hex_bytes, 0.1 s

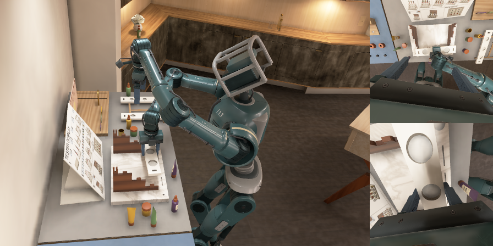R -60 1090 1269, 1 100 1, 97 -1 22, 58. L -113 736 1227, 0 100 0, 10 0 100, 110. Base. Camera 1188, 6 58 82, 99 -10 0

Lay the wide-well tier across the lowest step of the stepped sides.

7DC8008B97FD800826910800800800800800800000800800800
